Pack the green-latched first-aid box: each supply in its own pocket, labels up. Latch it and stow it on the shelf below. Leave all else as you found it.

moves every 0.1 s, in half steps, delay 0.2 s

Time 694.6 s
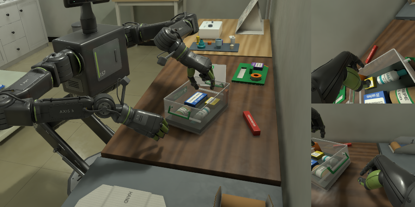C530 R497643455539579547585489448000t515537624i516557626m506544575r490540566l479539559e382602432 L542621491518598509408514537025t515481624i515425626m507456574r490459564l479461559e529585571

L603520468468470516500
L596540466468470516500
L590556466469470514500
L574564470474476512500
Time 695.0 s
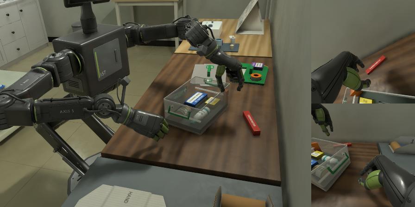C530 R497643455539579547585489448000t515537624i516557626m506544575r490540566l479539559e382602432 L562624484506599491401507515025t515481624i515426626m507456574r490460566l479461559e530589569

L554564473481484507500
L530554482488492502500
L512542493
L504522499
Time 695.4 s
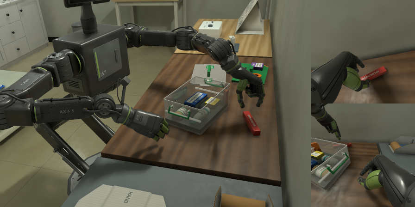C530 R497643455539579547585489448000t515537624i516557626m506544575r490540566l479539559e382602432 L577639477500597474400499498025t515481624i515426626m507456574r490460566l479461559e527600562

hold
hold
hold
hold
L498520505500498500500t500498500i500502500e501506497
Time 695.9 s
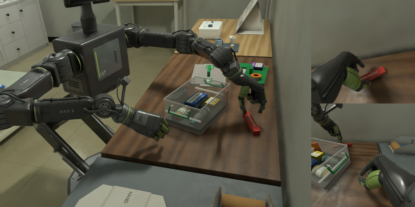C530 R497643455539579547585489448000t515537624i516557626m506544575r490540566l479539559e382602432 L578642477501597474400500498025t515481624i515426626m507456574r490460566l479461559e527602562

L498540505500496500500t500499500i500501500e500514500
L500542504
L500532504t500494500i500506500
L500522504t499488500i500513500
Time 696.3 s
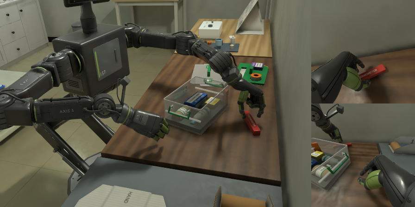C530 R497643455539579547585489448000t515537624i516557626m506544575r490540566l479539559e382602432 L577647477501597474400500496023t515480625i515427626m507456574r490460566l479461559e527603562

L499510503t499488500
L499504503t500496499i500505499
Lt501492497i501508497m500500498r500500498l500500499
Lt501487496i502513495m500500497r500500497l501500497
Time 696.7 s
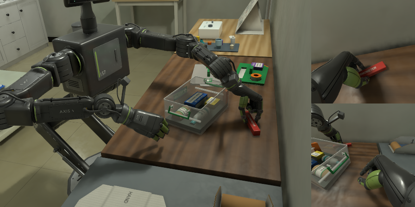C530 R497643455539579548585489448000t515537624i516557626m506544575r490540566l479539559e382602432 L578652477501597474400500496010t515471625i515436626m507456574r490460566l479461559e527606562

Lt501486496i502514496
Lm500500497r500500497l501499497
Lm500500497r500500497l501500498
L499486503m500500497l500500498
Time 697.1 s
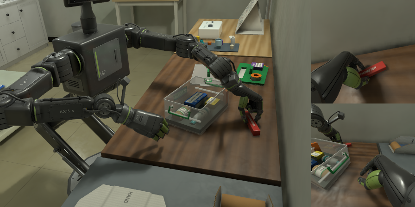C530 R497643455539579547585489448000t515537624i516557626m506544575r490540566l479539559e382602432 L578652477501597474400500496009t515471624i515437625m507456571r490460563l479461557e527607562

L500466506m500500497r500500497l500500498
L504450528500502500500
L510448562500504500500m500500497r500499497l500499498
Re500502500 L517454592500506500500e541482593
